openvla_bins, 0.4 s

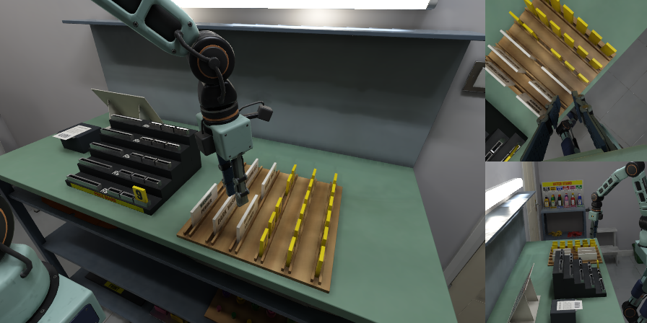R -14 65 534, 13 79 60, 56 44 -70, 30. Base. Camera 505, 1 -85 -53

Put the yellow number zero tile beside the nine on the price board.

192 152 111 130 81 98 55 128 128 128
